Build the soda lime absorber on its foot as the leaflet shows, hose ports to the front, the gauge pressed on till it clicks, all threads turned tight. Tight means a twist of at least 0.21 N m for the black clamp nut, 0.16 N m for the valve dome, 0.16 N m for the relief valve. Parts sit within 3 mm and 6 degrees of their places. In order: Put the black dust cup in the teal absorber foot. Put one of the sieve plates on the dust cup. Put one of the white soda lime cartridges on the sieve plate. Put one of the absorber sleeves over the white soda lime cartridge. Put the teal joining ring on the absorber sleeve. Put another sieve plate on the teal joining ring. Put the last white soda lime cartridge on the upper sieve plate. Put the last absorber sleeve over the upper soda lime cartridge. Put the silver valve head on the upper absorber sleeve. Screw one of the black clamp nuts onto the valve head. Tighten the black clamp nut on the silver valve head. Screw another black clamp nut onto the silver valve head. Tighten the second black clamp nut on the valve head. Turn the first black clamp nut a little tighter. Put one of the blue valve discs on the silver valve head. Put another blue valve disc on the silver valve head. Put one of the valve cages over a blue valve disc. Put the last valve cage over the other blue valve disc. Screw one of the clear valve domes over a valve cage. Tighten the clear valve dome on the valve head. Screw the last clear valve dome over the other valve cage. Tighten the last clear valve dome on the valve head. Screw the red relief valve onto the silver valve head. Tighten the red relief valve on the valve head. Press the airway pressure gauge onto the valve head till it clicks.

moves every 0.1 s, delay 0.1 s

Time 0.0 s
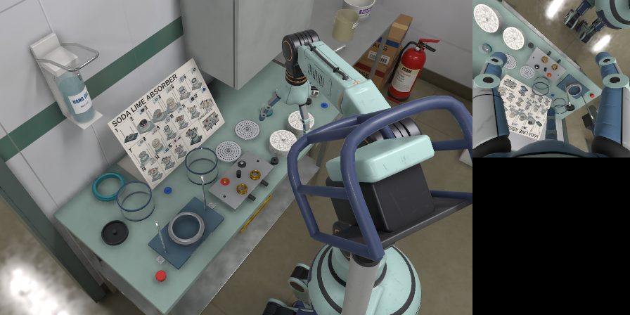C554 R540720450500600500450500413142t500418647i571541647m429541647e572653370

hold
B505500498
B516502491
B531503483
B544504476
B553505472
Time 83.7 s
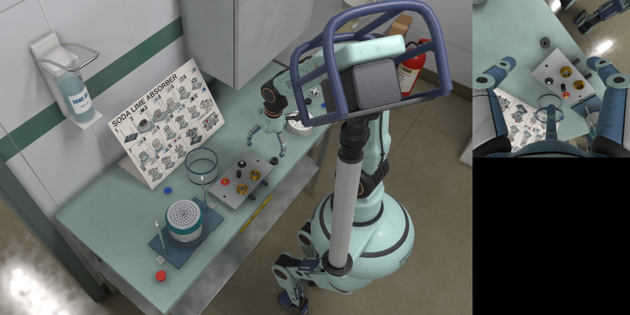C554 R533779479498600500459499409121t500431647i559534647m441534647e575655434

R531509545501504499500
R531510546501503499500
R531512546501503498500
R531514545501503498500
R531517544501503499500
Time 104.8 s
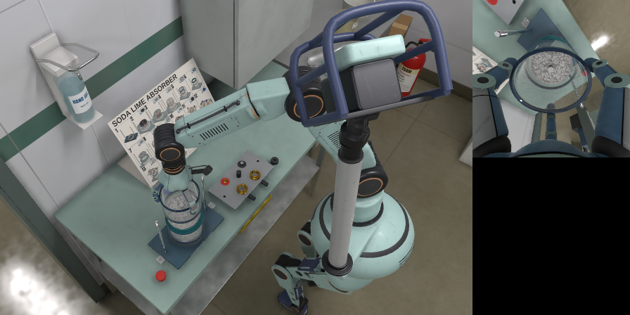C554 R458759407501600500461500408113t500434647i555531647m443532647e539669421

R500505500
R500505500
R500505500
R500505500
R500505500
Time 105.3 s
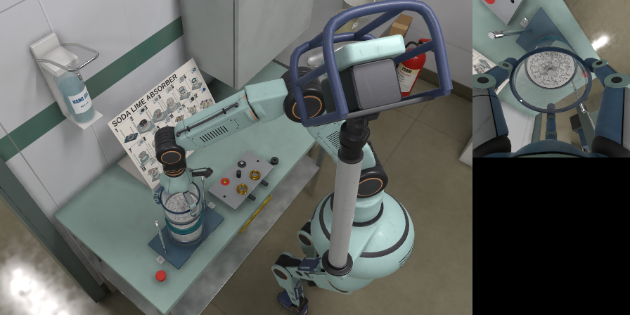C554 R458762407500600500461500408113t500434647i555531647m443532647e538669421

R500505500
R501506500
R501505500
R500505500
R499505500
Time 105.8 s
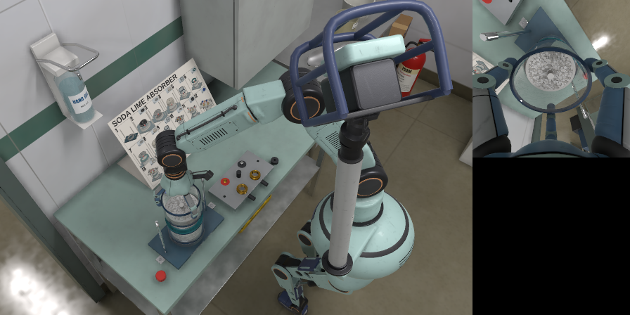C554 R459765407501600500461500408113t500434647i555531647m443532647e537670421

R500505500
R500505500
R500505500
R500505500
R500505500
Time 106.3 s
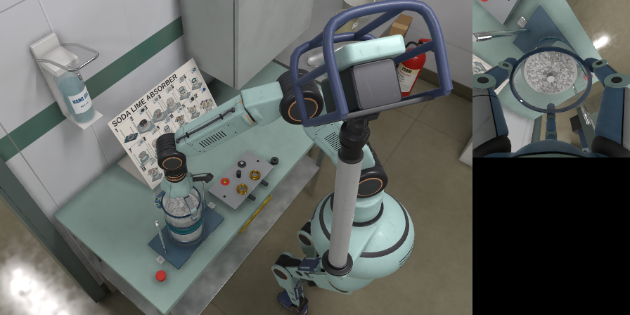C554 R458768407501600500461500408113t500434647i555531647m443532647e536671420

R501505500
R501505500
R500505500
R500505500
R500505500
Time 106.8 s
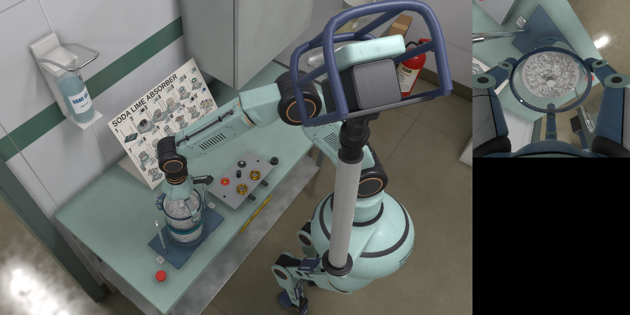C554 R459772407501600500461500408113t500434647i555531647m443532647e535672420

R500504500
R500503500
R500502500
R500502500
R500502500
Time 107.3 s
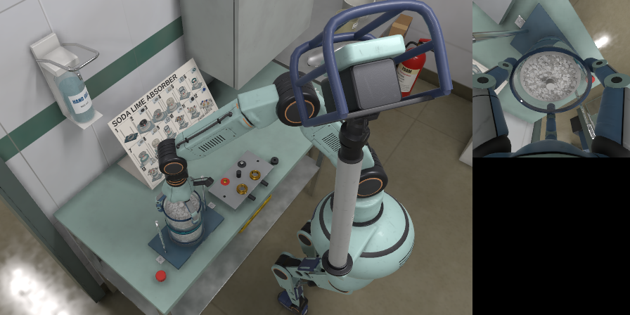C554 R458773407500600500461500408113t500435647i555531647m444532647e534672420

R500503500
R500500500
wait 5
Rt501510501i486493501m514492501
Rt500502500i498499500m502499500
Rt500498500i501501500m499501500
Rt500496500i503502500m497502500
Rt500492500i507504500m494504500
Rt500493500i507505500m493504500
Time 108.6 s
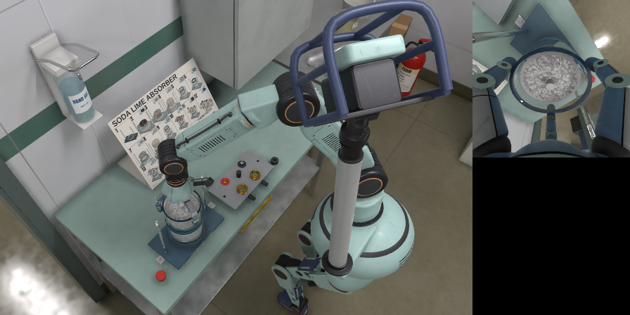C554 R458773407500600500461500408120t500431647i558533647m441534647e534672420

Rm496502500
Rt500499500m499501500
hold
hold
R500497500
R500488500
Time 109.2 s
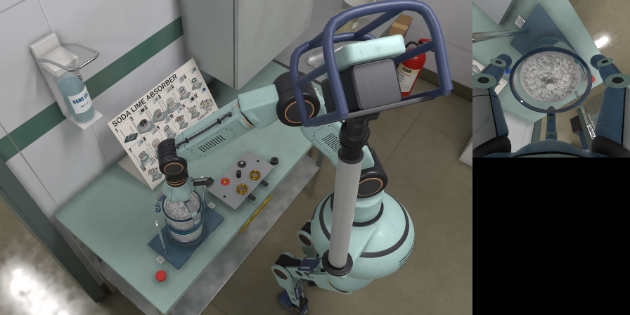C554 R458773407501600500461500408134t500425647i565537647m435537647e534672420

R500480500t500510500i493496500m508495500
R500476501t500512500i491494500m510494500
R500476503t500510500i491495500m510494500
R500480506500501500500t500506500i491495500m510494500
R500486511500503500500t500504500i491495500m510494500
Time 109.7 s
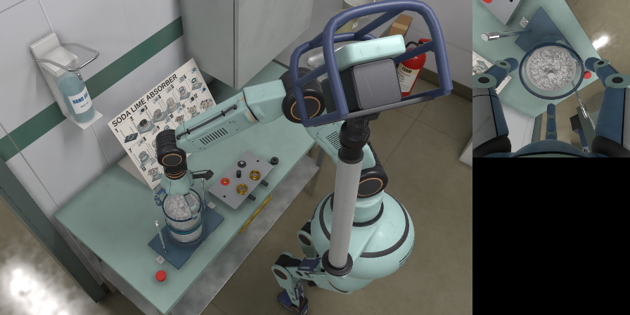C554 R458762408500600500461500408110t500437647i555532647m446531647e538669421

R502493518500505500500t500504500i491495500m510494500
R506499524500507500500t500506500i491494500m510494500
R512504527500509500500t500508500i490494500m510494500
R518509529500511500500t500509500i490494500m510494500
R527512531501514500500t500508500i490494500m511494500
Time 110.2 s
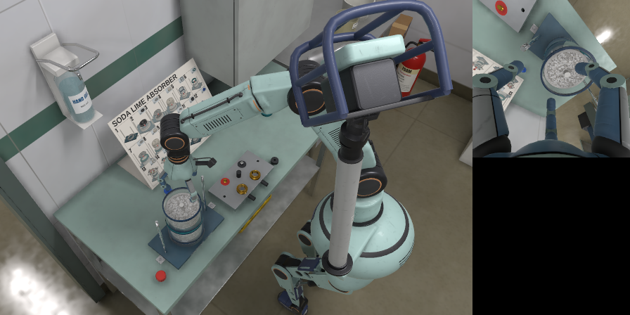C554 R462761420500600499450499414081t500446647i541523647m461522647e543666426

R533516532501517500500t500508500i489494500m511494500
R535519532500518500500t500511500i489494500m511494500
R533523531500518499500t500512500i489494500m506497500
R531527531500518499500t500513500i495497500m505497500
R530529532501517499500t500513500i495497500m504498500
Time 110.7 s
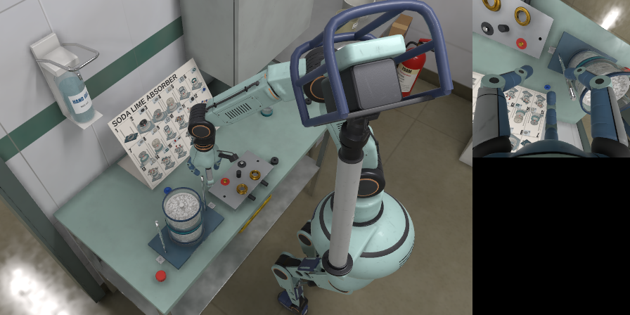C554 R480772437500600499425499434048t500462647i525515647m475514647e552662432

R530529531501516500500t500503499i495497499m504497499
R530530531500516500500t500506497i489494496m510494496
R530529530500514500500t500503499i497498499m502499499
R527528528501511500500t500510498i492496497m508496497
R523526523501507500500t500513496i488493494m512493494
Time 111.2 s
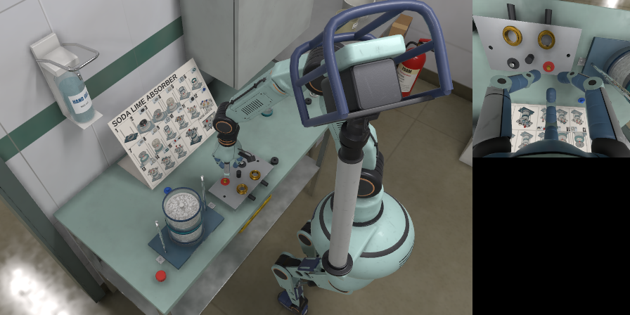C554 R496788453500600499409499459028t500474645i517510645m483510645e553663438

R517523517501504499500t500500501i505503502m495503502
R510520511
R505515506
R502508502
Ri502501500
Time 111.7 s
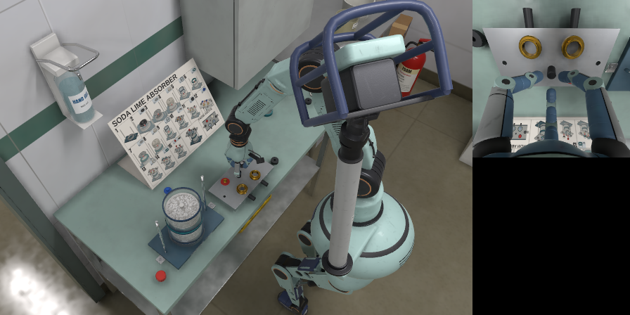C554 R503799461500600500407500464032t500476646i520512647m479512646e549666442

hold
hold
hold
R500502499
R500505498500501501500
R500506498
